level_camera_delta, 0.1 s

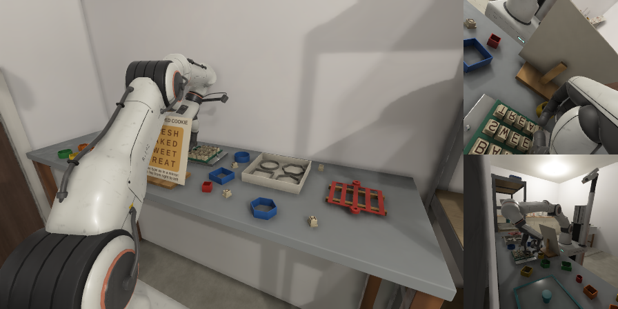R -183 342 816, -7 99 10, -55 5 -83, 2, tips 24 49 155, 26 81 157, 9 64 89, -15 61 79, -31 59 72. Base. Camera 1189, -1 39 92, 100 2 0

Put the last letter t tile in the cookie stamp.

R499498500500499500501t500499500i500501500m500499501r500501500l501500500 B500500500
